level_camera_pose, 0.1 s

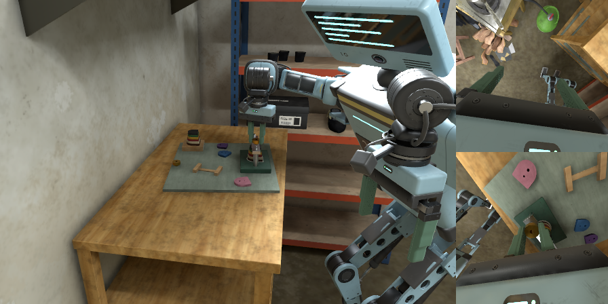R 97 446 1121, 0 100 -1, -92 0 40, 26. L 252 332 459, 0 100 0, -25 0 97, 110. Base. Camera 575, 0 40 92, 100 0 0
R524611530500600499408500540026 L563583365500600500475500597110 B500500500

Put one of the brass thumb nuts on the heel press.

R524613530500600500408500540020
